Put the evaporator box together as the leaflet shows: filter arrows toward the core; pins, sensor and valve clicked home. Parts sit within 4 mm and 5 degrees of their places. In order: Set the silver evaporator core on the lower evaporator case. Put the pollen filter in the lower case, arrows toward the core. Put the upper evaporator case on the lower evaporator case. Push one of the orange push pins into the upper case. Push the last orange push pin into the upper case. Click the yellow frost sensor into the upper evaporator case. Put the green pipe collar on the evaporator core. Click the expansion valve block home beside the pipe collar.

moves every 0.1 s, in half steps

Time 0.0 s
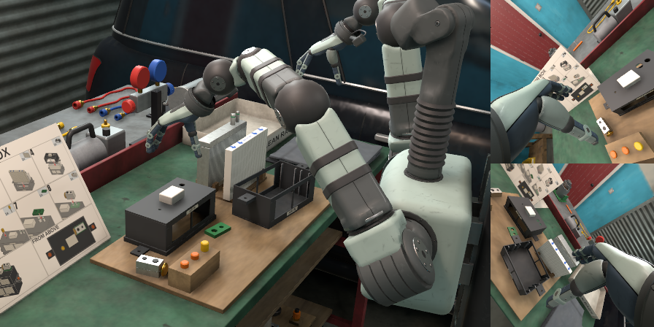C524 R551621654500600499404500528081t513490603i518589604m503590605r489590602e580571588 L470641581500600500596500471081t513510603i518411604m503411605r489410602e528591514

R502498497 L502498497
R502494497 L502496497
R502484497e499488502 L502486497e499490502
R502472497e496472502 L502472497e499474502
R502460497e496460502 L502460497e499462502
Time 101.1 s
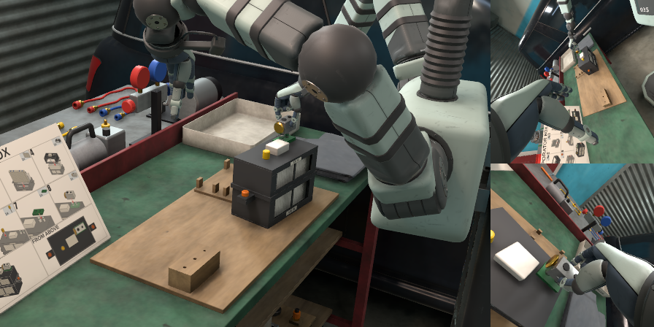C524 R534655667499600500420499560014t513521604i513556605m506538553r492536547e576548622 L478590508501600501489501401081t513510603i518411604m503411605r489410602e530552443

R498506496497500505500
R498510496
R499510497
R501508498
R501508498
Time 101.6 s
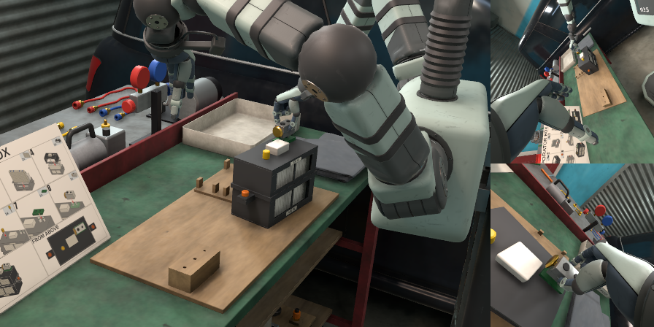C524 R533658667497600499420498560014t513521604i513556605m506538553r492536547e576550624 L478590508501600501489501401081t513510603i518411604m503411605r489410602e530552443

R501510498
R501508498
R503504499
hold
hold
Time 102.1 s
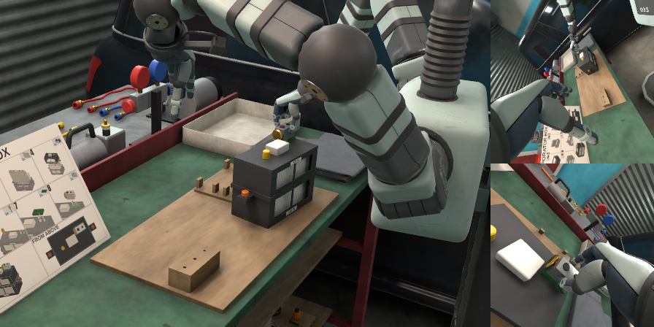C524 R533660667497600499420498560014t513521604i513556605m506538553r492536547e576552626 L478590508501600501489501401081t513510603i518411604m503411605r489410602e530552443

R502496497
Rt503527491i505474489m500499501r500500501
Rt505541479i508461477
Rt507546472i510457469m500500501
R501498498t507547471i511456468r500500499
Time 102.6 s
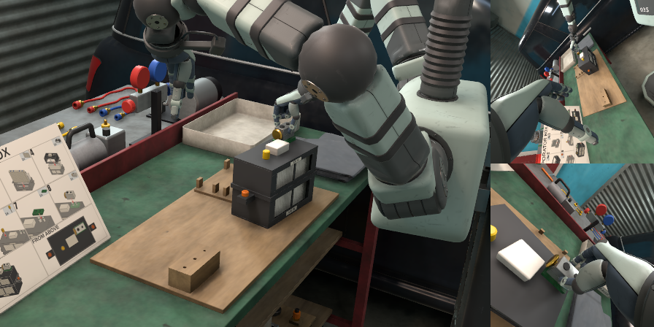C524 R533660666497600499420498560011t513523604i513557605m506537554r492536548e576552626 L478590508501600501489501401081t513510603i518411604m503411605r489410602e530552443

R501502498m500501499
R501506498t507544473i511454467
R504508498t507541474i512452466
R504510498
R504512498
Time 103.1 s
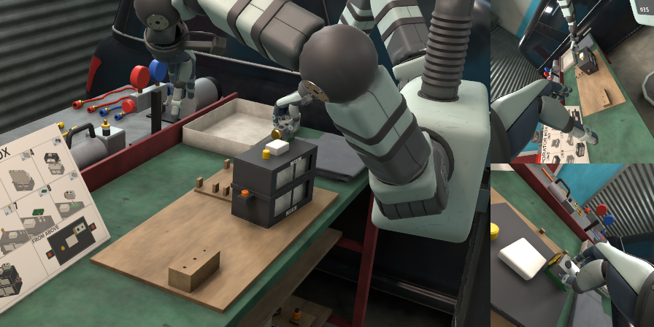C524 R533661666497600499420498560010t513527603i512560604m506538553r492536547e575552627 L478589508501600501489501401081t513510603i518411604m503411605r489410602e529552443

R503516499
R503520499t507539476
R503522499
R503522499t507541473i511451470
hold
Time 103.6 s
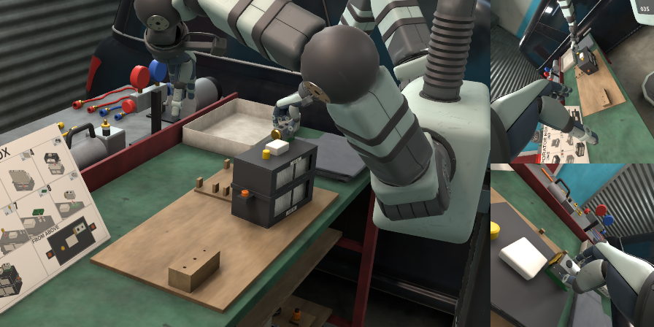C524 R533661666496600500420497560009t512528603i512561604m506538552r492536547e575553627 L478590507500600501489501401081t513510603i518411604m503411605r489410602e529552443

hold
R502508501t506535479i509454476
R501498503t505529485i508460483
R501498503t504522490i506466488
Rt503519493i505470491
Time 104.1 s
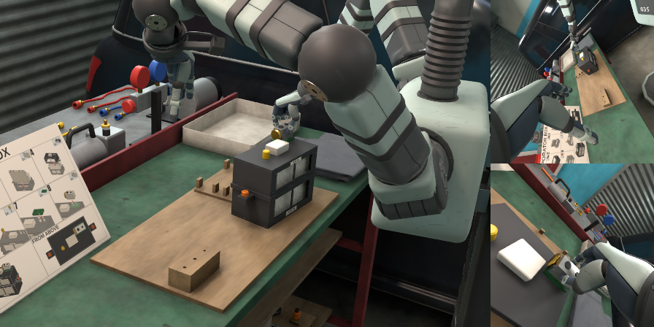C524 R533661667497600499420498560011t512524604i512558605m506538552r492536547e575552626 L478590508501600501489501401081t513510603i518411604m503411605r489410602e529552443

Rt503519494i504476493
R504500498t502519494i503480494
Rt502519494i503482495
Rt501514496i502487497
R503504499t501505499i501495499
Rt500499500i500499500
Ri500501500
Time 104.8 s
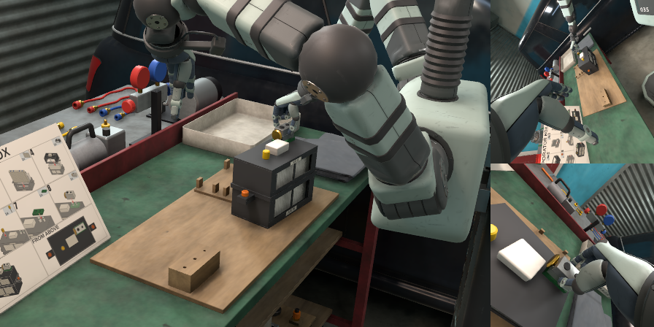C524 R533661666497600499420498560015t512521604i512558606m506538552r492536547e575552626 L478590508501600501489501401081t513510603i518411604m503411605r489410602e529552443

R503500499t500499500
R503484499i500501500
R504466498t500497500i500502500
R503460495t500493500i500506500m500499503r500499502
R502464494m500498506r500498505
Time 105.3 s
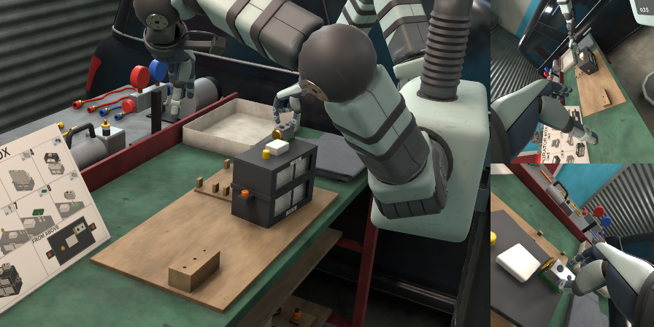C524 R533655666497600499420498560022t512516604i512563606m506537554r492535548e577549623 L478590508501600501489501401081t513510603i518411604m503411605r489410602e530552443

R501478496t500496500i500503500m500498506r500498505
Rm500500506r500499505
Rt501500500r500500504
Rm500500503
Rt501502500i501496500r500500502
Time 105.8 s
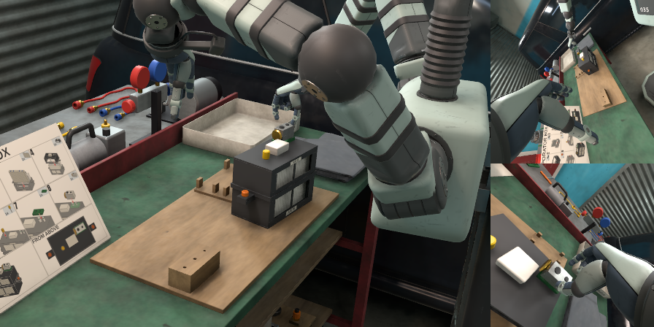C524 R533653666497600499420498560024t513514604i512565606m506536562r492534555e577547621 L478590508501600501489501401081t513510603i518411604m503411605r489410602e529552443

Rt500505500i500493500
hold
Rt500505500i500493500
Rt500504500i501493500
Rt500504500i501493500
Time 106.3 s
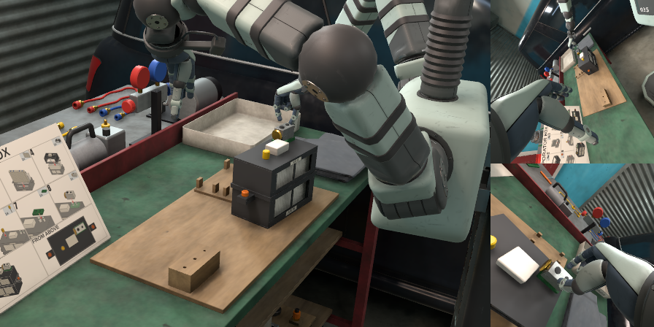C524 R533653666497600499420498560012t513520604i513554606m506536562r492534555e577547621 L478590508501600501489501401081t513510603i518411604m503411605r489410602e530552443

Rt500504500i501493500
Rt500504500i501493500
Rt500504500i501493500
Rt500504500i501493499
Rt499505500
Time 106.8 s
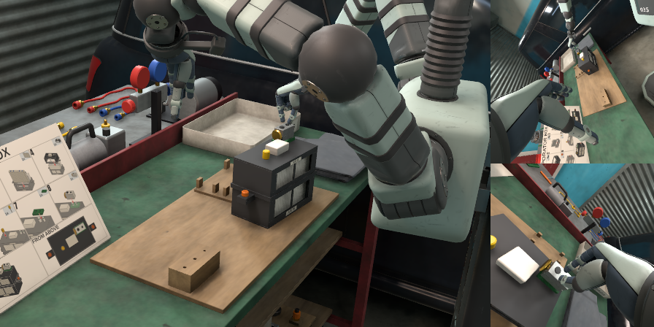C524 R533653666497600499420498560002t513526605i514544606m506536562r492534555e577547621 L478590508501600501489501401081t513510603i518411604m503411605r489410602e529552443

Rt500505500i500497499
Rt500505500
Rt500505500
Rt500505500
Rt500505500
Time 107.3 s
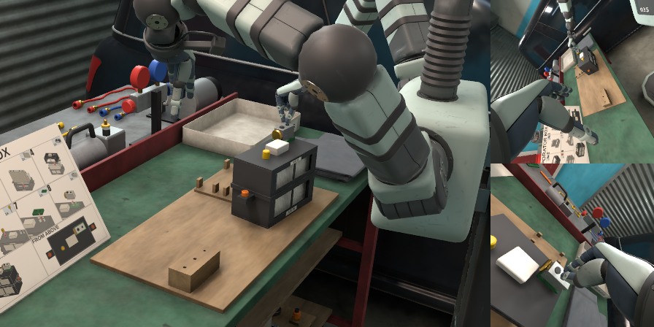C524 R533653666497600499420498560000t513532605i514543605m506536562r492534555e577547621 L478590508501600501489501401081t513510603i518411604m503411605r489410602e529552443

Rt500502499i500499500
Rt501507498i501494498m500500499r500500499
Rt501511496i502488496m500500497r500500497
Rt501508497i502492497
R502502497t501504499i501496499m500500497
R502508497t500503499m500500497r500500498
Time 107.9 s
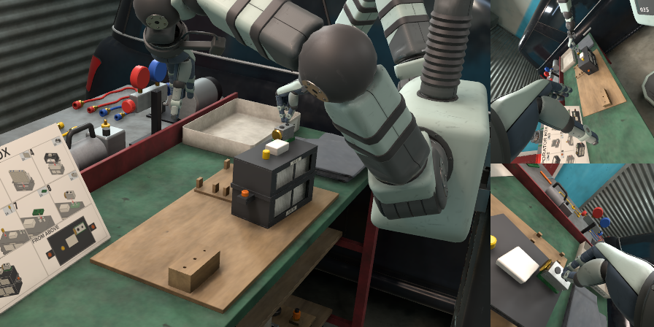C524 R533653666497600499420498560000t513534604i515542605m506536559r492534553e577547621 L478590508501600501489501401081t513510603i518411604m503411605r489410602e529552443

R503512499
R503510499m500501499r500501499
R503510499r500501499
R502510497
R504514498500500500500
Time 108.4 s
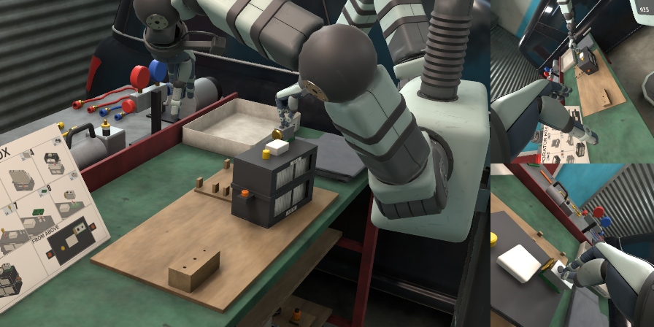C524 R533655666496600499420498560000t512533605i515541605m506537557r492535551e577549623 L478589508501600501489501401081t513510603i518411604m503411605r489410602e529552443

R504520498
R505524496i500498499
R507528497i500500499m500500501r500500501
Rt501506498i501499499
hold
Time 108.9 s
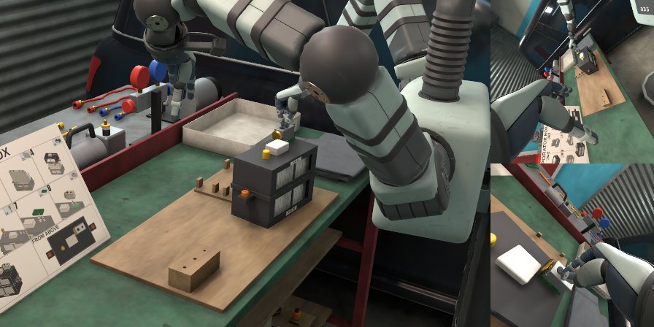C524 R533656666495600500420496560000t512532605i515540604m506537558r492535551e576550624 L478590508501600501489501401081t513510603i518411604m503411605r489410602e529552443

Rt501505498
hold
R506524495i500500501m500500499r500500499
R506512495
R506500495i500501500
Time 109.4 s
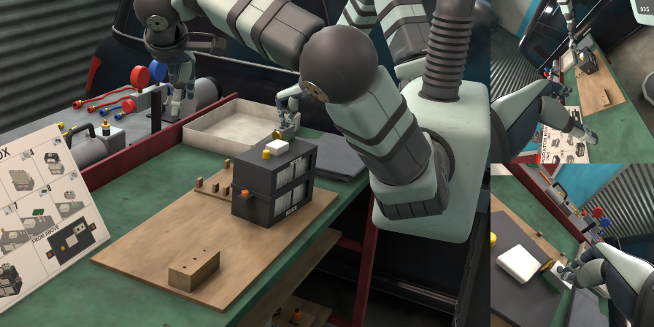C524 R533656666496600499420497560000t512532604i515541605m506537557r492535551e576549624 L478590508501600501489501401081t513510603i518411604m503411605r489410602e529552443

R504488498
R501478498t500504498i500499499
R504480498t500503499i500500499
Rm500500501r500500501
Rt501504499
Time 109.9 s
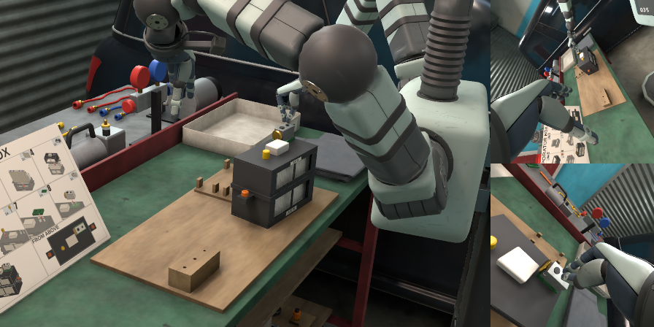C524 R533653666497600499420498560000t511532604i516540605m506537557r492535551e578547621 L478589508500600501489501401081t513510603i518411604m503411605r489410602e530552443

hold
R500500500
hold
hold
Rr500500499
hold
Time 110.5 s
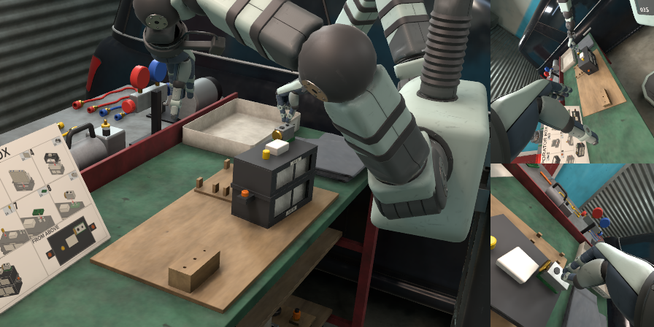C524 R533653666497600499420498560000t512532604i516540605m506537558r492535551e578547621 L478590508501600501489501401081t513510603i518411604m503411605r489410602e529552443

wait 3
Ri500501499
Ri500501500
R503496499t500503498i500502500
R503480499t500495500i499510502m500500501r500500501e491492484
R503464499t500479501i499527503m500499503r500499503e484484467
R511458502t500470500i498537501m500499504r500499504e485484465
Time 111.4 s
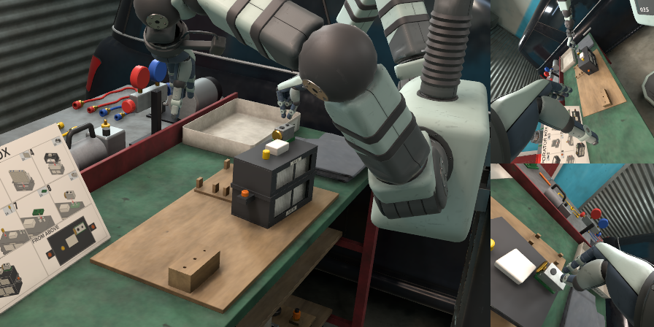C524 R533650666497600499420498560000t511529604i515543606m506537558r492535551e576545617 L478589509501600501489501401081t513510603i518411604m503411605r489410602e529552443

R525458510t500474500i498531499r500499504e490486472
R546458521t501486499i499518497e491490477
R565458532i499507497e493496488
R575464536e499502502
R573470538t500501500e507504512
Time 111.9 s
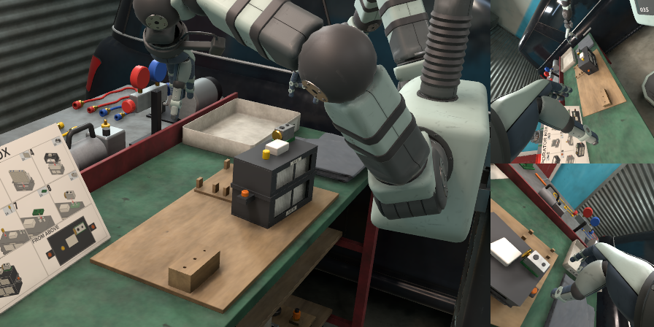C524 R546638673497600499420498560042t512501604i513576606m506536562r492533556e575543613 L478590508501600501489501401081t513510603i518411604m503411605r489410602e529552443

R560478529i500501499e506506516
R543486519e498508513
R522494510e496508509
Re497504505
Rt500501500i500499500
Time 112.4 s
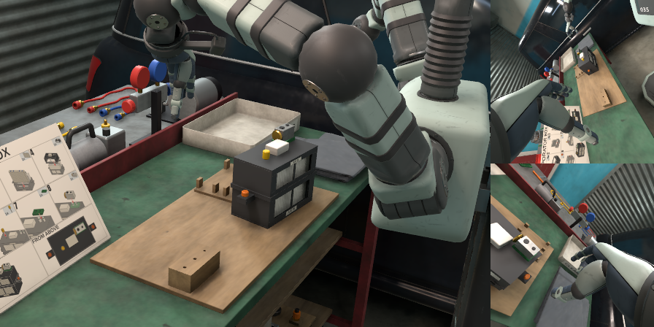C524 R555635678497600499420498560042t512502604i513577605m506536562r492533556e576544616 L478590508501600501489501401081t513510603i518411604m503411605r489410602e529552443

hold
hold
R504498498
hold
hold
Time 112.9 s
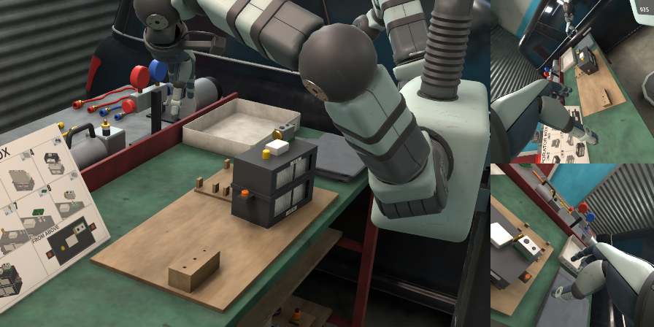C524 R555635678497600499420498560041t512503604i513576605m506536562r492533556e576544615 L478590508501600501489501401081t513510603i518411604m503411605r489410602e529552443

hold
hold
hold
hold
hold
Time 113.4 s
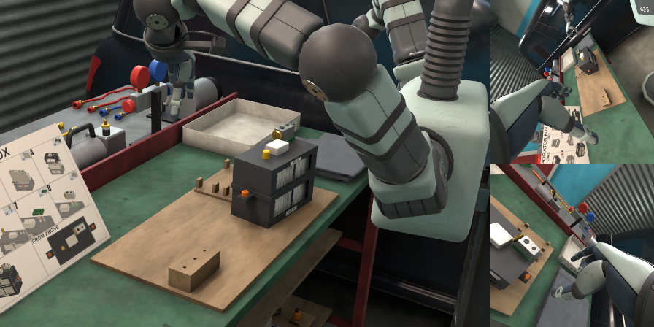C524 R555635678497600499420498560041t512503604i513576605m506536562r492533556e576544615 L478590508501600501489501401081t513510603i518411604m503411605r489410602e529552443

done
